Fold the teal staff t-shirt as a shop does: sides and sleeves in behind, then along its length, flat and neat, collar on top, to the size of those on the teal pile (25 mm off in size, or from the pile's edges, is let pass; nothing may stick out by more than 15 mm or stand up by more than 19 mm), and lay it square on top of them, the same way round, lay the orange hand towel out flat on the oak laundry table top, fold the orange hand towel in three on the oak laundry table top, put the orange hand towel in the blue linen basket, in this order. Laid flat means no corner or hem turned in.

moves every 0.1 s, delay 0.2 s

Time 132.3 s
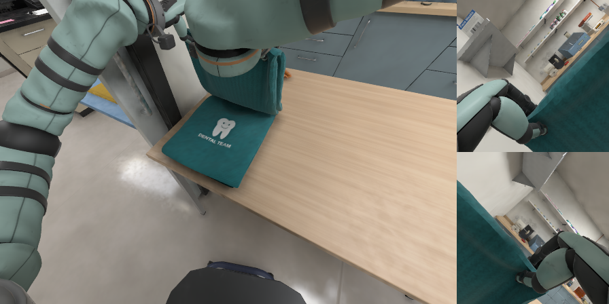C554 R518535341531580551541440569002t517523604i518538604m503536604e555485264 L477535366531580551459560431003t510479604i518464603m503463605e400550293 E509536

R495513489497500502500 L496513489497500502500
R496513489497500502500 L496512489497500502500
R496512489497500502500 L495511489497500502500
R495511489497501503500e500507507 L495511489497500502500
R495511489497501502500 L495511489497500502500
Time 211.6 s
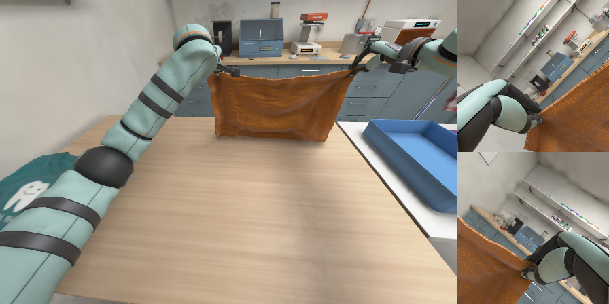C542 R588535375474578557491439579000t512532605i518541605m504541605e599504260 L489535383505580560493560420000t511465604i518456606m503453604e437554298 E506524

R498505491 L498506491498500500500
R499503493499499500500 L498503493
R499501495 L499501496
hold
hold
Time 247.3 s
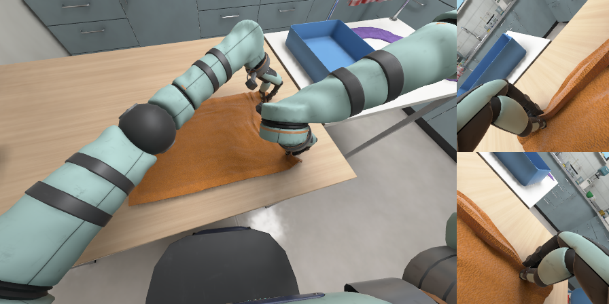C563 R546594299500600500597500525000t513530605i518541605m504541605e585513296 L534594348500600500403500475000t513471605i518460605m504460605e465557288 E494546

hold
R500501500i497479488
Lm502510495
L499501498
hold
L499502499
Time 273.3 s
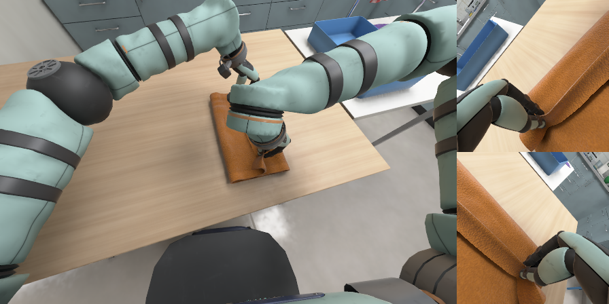C563 R525588294483599496595517525000t514531605i518542606m504542605e578522301 L512588343483598496405483475000t512470606i518458605m503459606e442543293 E494546

hold
L498499498
hold
L499498499
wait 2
R501499499t503529486i498482491m500494496 L501498499500501500500t505468484i498517491m501509494
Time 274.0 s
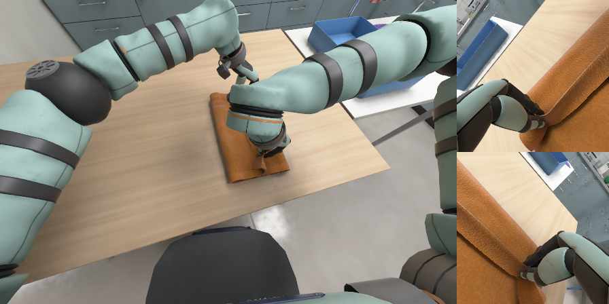C563 R525588294484599496595517525000t514531605i518542606m504542605e578522301 L512588343483599496405483475000t512470606i518458605m503459606e441543293 E494546

R502499500t501512495i499498498m499505500 L503498499t502486494i499501498m500495499
R503498500500501499500t499490499i500517501m499519501 L504499499500500499500t501509499i500483500m500484500
R504498500501501498500t499482500i500522500m500522501 L504499500501500498500t501518499i500479500m501477501
R506499501501500497500t500479500i500523499m500520500 L506498501501500497500t502521499i500479499m502480499
R508499501501500496500t500487500i500512499m500510500 L508498501501500496500t500514499m501488499
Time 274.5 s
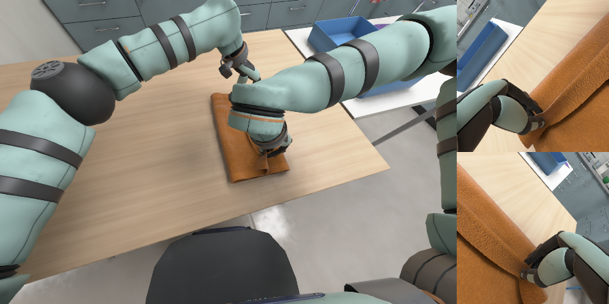C563 R526588294484599496596516524010t513529604i518550606m503552605e578521300 L513588343484599496404484476008t512471604i518450605m503450606e443544293 E494546

R510498501501500496500i500504499 L510498500501500496500t500505500i500495500
R510498502501500496500t500500499i500499500m501500500 L510498501501500496500m500499500
R510498502501500496500t500501500m500499500 L510498501501500497500
R510498501501500497500 L510498501501500497500t500499500i500501500
R510498501501500497500 L510498501501500496500
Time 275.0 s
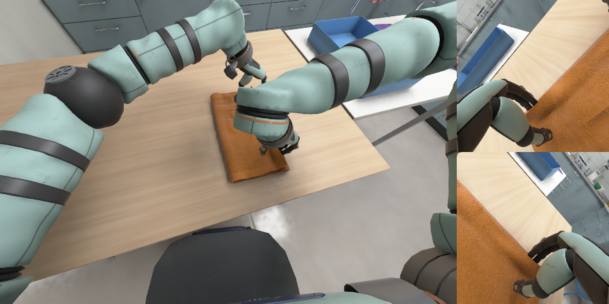C563 R531588296491600498596509525040t513513604i518566605m504566605e579519299 L519588345491600497403491476041t513488604i518434605m504434605e445545293 E494546

R510498502501500496500 L510498501501500496500
R510498502501500496500 L509498501502500496500
R510498501501500496500 L510498501502500496500
R510499501501500496500 L510499501501500496500
R510499502501500496500 L509498501501499496500
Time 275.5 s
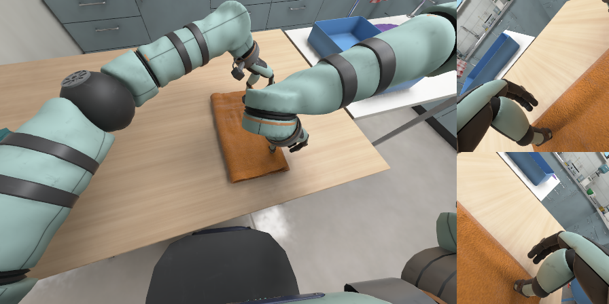C563 R538587297498600499597502525039t513514604i518565605m503565605e582516298 L525587347498600499403498476040t513487604i518435605m504434605e450547293 E494546

R510498502501500496500 L509498501501500496500
R510498501501500496500 L510498501501500496500
R509498501501500496500 L509498501501500496500
R509497502501500496500 L509497500502500496500
R509496502502500495500 L509496500502500496500
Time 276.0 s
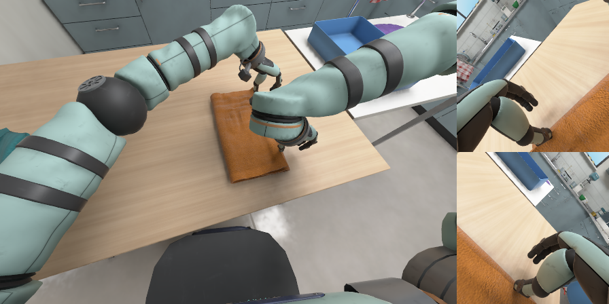C563 R544587299505600501597495525039t513514604i518565605m503565605e583514296 L531587348505600501403505475040t513487604i518435605m504434605e454548292 E494546

R508494501502500495500 L508494500501500495500
R507492500501500495500 L507492500501500495500
R506490500501500496500 L506490500501500495500
R505487500501500496500 L504486500501500496500
R503484500501500495500 L503483499501500496500e501493500
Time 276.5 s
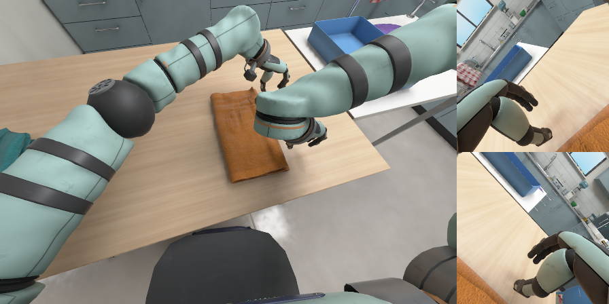C563 R549585300514599503596486525039t513514604i518565605m503565605e583510295 L536585349514599503404514476040t513487604i518435605m504434605e458549291 E494546

R501481500501500496500 L501481498501500496500
R500479499501500497500 L499479498501500497500
R500481499e498485492 L499481498
R500485499e499486492 L500484498
R500491499 L500490498
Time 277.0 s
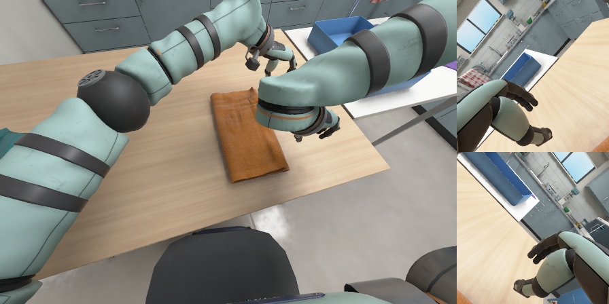C563 R551576301520598505595479524039t513514604i518565605m503565605e582503291 L538576350520598505405520476040t513487604i518435605m504434605e457545292 E494546

R499496499
hold
L498498498
hold
hold
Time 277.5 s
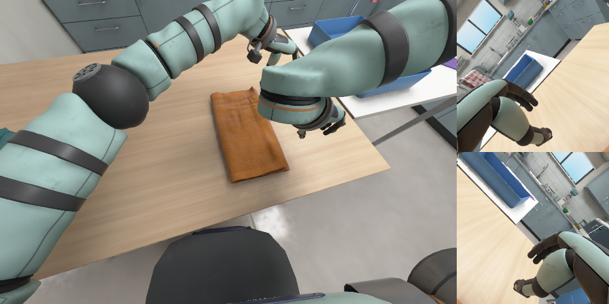C563 R551573301520598505595479524039t513514604i518565605m503565605e582498289 L538573350520598504405520476040t513487604i518435605m504434605e457543292 E494546

hold
R498498499
hold
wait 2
R498499498500502501500 L498498497
R498499498500504501500
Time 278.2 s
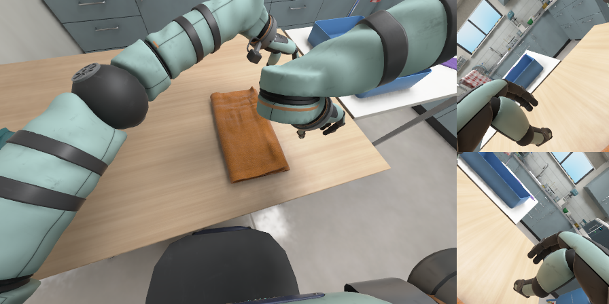C563 R551573301520598505595479524039t513514604i518565605m503565605e582498289 L538573350520598504405520476040t513487604i518435605m504434605e457543292 E494546

R498498499500506502500 L497499498500499501500
R498498499500509503500
R498498499500512503500 L498499497
R497498499499513504500 L497499497500500501500
R497498499500515505500 L496499497
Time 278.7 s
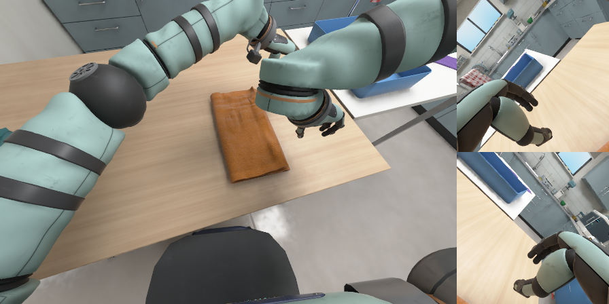C563 R550573300517598503597482515039t513514604i518565605m503565605e583500289 L538573350519598505405519475040t513487604i518435605m504434605e456543292 E494546

R497499498500517505500 L496499497500500502500
R497499498500517505500 L497499497
R497498499501517505500 L497499497500501502500
R497498499502517504500 L496499496499500502500
R497499498502517504500 L496499496499500502500
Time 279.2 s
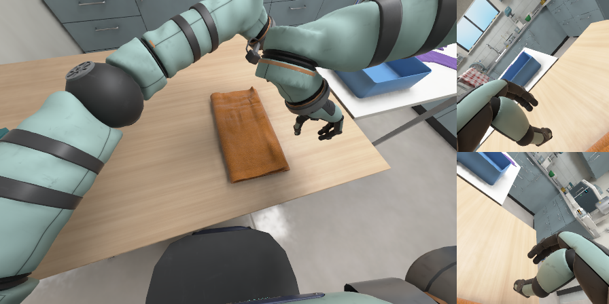C563 R548573300509600499599491485039t513514604i518565605m503565605e587504290 L536573349516599504405517475040t513487604i518435605m504434605e455543292 E494546

R496499498501518504500 L496499497
R496499498501517504500 L496499497500500501500
R496499498502517503500 L496500497500500502500
R497498498502517503500 L496500497500500502500
R497498498502517503500 L496499496499500502500
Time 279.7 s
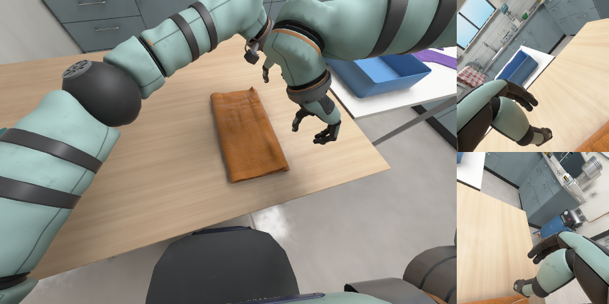C563 R547573300500600500588500453039t513514604i518565605m503565605e591510291 L535574348513599503404513476040t513487604i518435605m504434605e454542292 E494546

R496499498502517503500e508516502 L496499496499500502500
R496500497502518502500 L496499497500500502500e501498499
R496500498502518502500 L496499497
R496498498502517501500 L496498496500500501500
R496500497502517501500 L496501496499500502500
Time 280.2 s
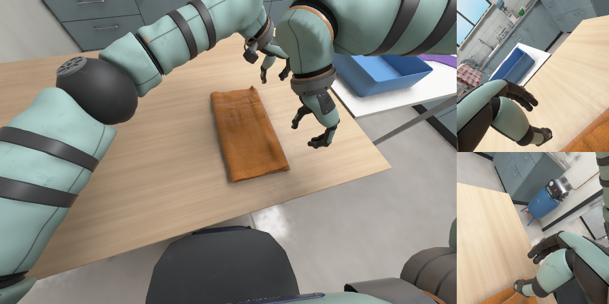C563 R545573299496600505567506426039t513514604i518565605m503565605e596517291 L533575347509600502403509476040t513487604i518435605m504434605e453541292 E494546

R496500498502517501500 L496499497499500502500
R496500498501517501500 L496499497500500502500
R496499498501517501500 L496499497500500502500
R496499498501517500500 L496499497500500502500
R495500498501517500500 L496499497500500502500
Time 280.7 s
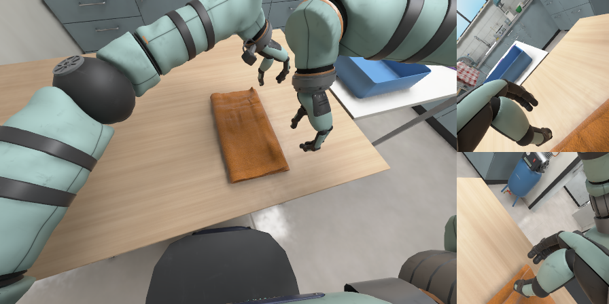C563 R543574299496599510539510409039t513514604i518565605m503565605e600523290 L531576346506600502403506475040t513487604i518435605m504434605e452541293 E494546

R495500498500518500500 L496499497
R496500498500518500500 L496500497499500501500
R496500499500517500500 L496500497499500502500
R496500498499517500500 L496499496500500502500
R496500498499517500500 L496499496500500502500
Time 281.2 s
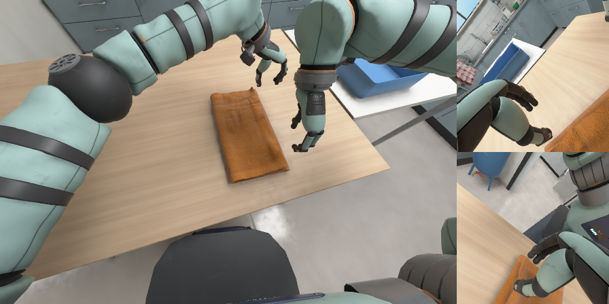C563 R541574299500599511506511401039t513514604i518565605m503565605e603528289 L530576345503600501403503475040t513487604i518435605m504434605e451541293 E494546

R495500499499517500500 L496500497499500502500
R495500499499517501500 L496499497499500502500
R496500498498517501500 L496499497500500502500
R497500498498517501500 L496499497500500502500
R496500499498517501500 L496500497
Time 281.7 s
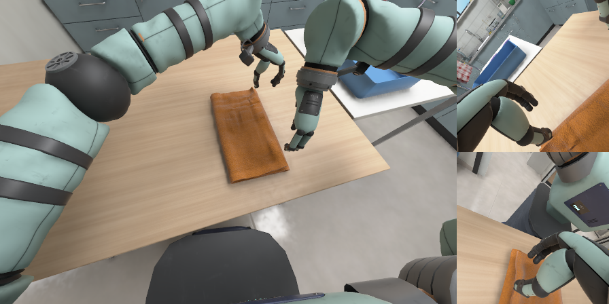C563 R539575299503600509473509404039t513514604i518565605m503565605e607532287 L528577344498600499403498475040t513487604i518435605m504434605e451540293 E494546

R496500499498517502500 L496500497500500501500
R496501499498517502500 L496499497500500502500
R496501498497517502500 L496499497499500502500
R496500498497518502500 L496500497499500502500
R496500499498518503500 L496500496500500502500
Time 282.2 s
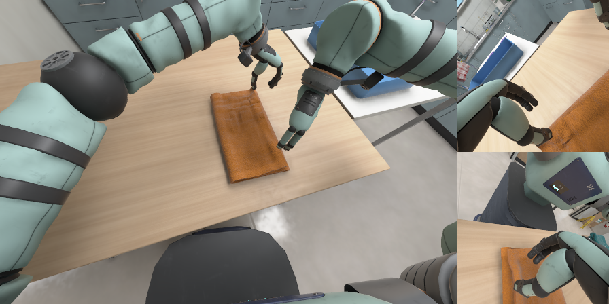C563 R537576298502600504442504418039t513514604i518565605m503565605e611536284 L526577344495600499403495475040t513487604i518435605m504434605e450540293 E494546

R497501499498517503500 L496499496500500502500
R497501498498517503500 L496499497
R497501498498517503500 L496499497500500501500
R496501498498517504500 L497499497500500502500
R497500499498516504500 L497499498
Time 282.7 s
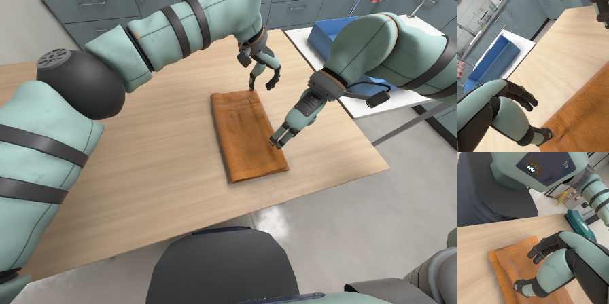C563 R536577298498600499418497443039t513514604i518565605m503565605e616538278 L524578343492600498403492475040t513487604i518435605m504434605e449539293 E494546

R498500498499514503500 L498499497499500501500
R497500498499511503500 L497499497
R497500499499509503500 L497499498500500501500
R498500499500507502500
R499499498500505501500 L499498498
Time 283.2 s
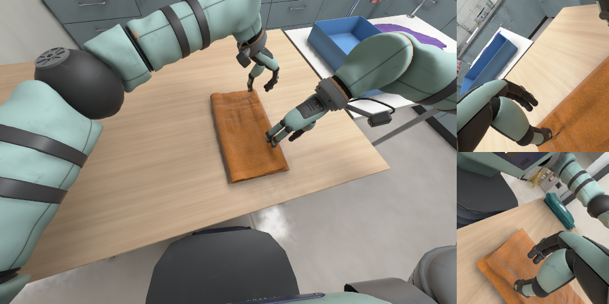C563 R534578298491599497406490468039t513514604i518565605m503565605e621537271 L523579342489599497404489476040t513487604i518435605m504434605e449539293 E494546

R499499499500503500500
R499499499500501500500
hold
hold
R499502499 L499502499
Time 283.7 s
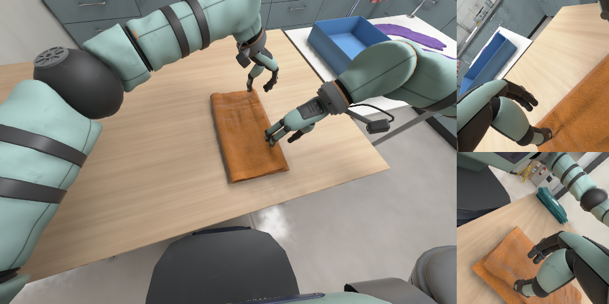C563 R534579298488599497404488476039t513514604i518565605m503565605e623537269 L523579342488599497404488476040t513487604i518435605m504434605e449539293 E494546

R500506499 L499506499
R500509499 L500510499500501500500
R500511499 L500511498
R501511499 L500511499
R501511499 L500512499
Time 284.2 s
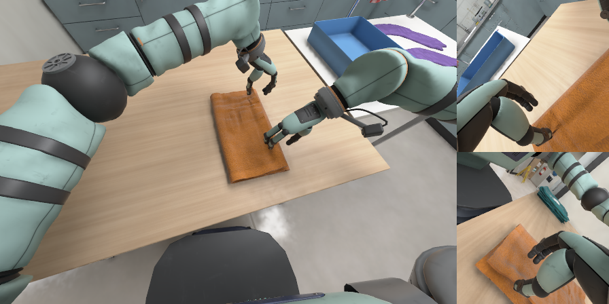C563 R534583298488599497404488476039t513514604i518565605m503565605e623538269 L523583342488599497404488476040t513487604i518435605m504434605e449541293 E494546

R500512499 L500512499
R500511500 L500511499
R501509500 L500509499
R500507499 L500507499
R499504499501500500500 L499504498
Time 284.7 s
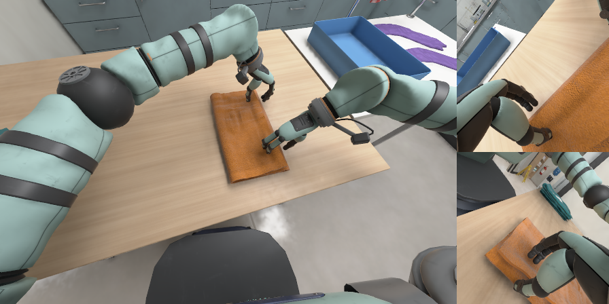C563 R535590298488599497404488476039t513514604i518565605m503565605e623541269 L524590342488599497404488476040t513487604i518435605m504434605e450545293 E494546

hold
hold
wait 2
R500500499 L499499499
R499501499 L499500499
R499501498 L499500498
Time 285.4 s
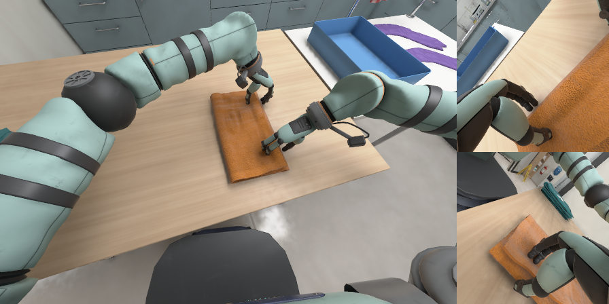C563 R535592298488599498404488476039t513514604i518565605m503565605e623542269 L524592342488599497404488476040t513487604i518435605m504434605e450547293 E494546

R499501498
R499501499 L499500499
Rm501501500 L499501499
hold
R499500499 L498500498
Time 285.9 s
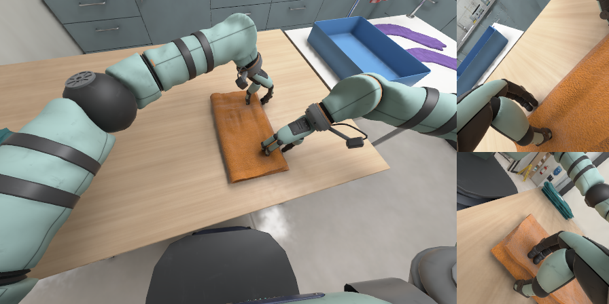C563 R535593298488599498404488476039t513514604i518565605m503565605e623543269 L524593342488599497404488476040t513487604i518435605m504434605e450547293 E494546

L498501498
R499501499
hold
L499500499
Ri500501500m500502501 Lt501501501
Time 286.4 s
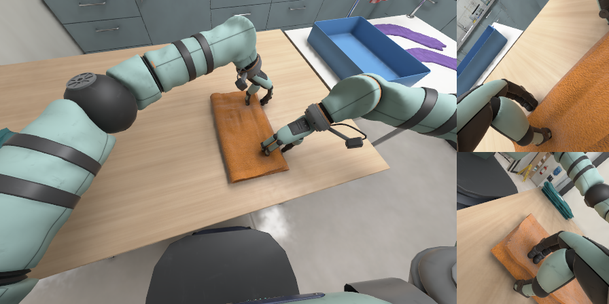C563 R534593298488599498404487476039t513513604i518565605m504565605e623543269 L524593342488599497404488476039t512486604i518435605m504434605e450547293 E494546

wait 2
Rt500505500i500495500m500496500 Lt500495500i500505500m500505500
L498501499500500500500
Rm500495500
Rt500504500i500495500m500495500 Lt500494500i500505500m500505500
Rt500504500i500495500 Li500505500m500505500
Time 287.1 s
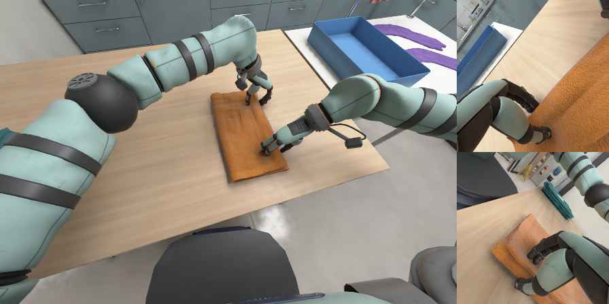C563 R534593298488599498404487476035t513516605i518564605m504563605e623543270 L524593343488599497404488476035t512485605i518438605m504437605e450547293 E494546

Rt500504500i500495500m500495500
Rt500504500i500494500m500495500 Lt500499499i500505500m500505500
Rt500505500i500494500m500495500 Li500505500m500505500
Rt500505500i500493500m500495500 Li500505500m500505500
Rt500505500i500492500m500494500 Li500505500m500505500
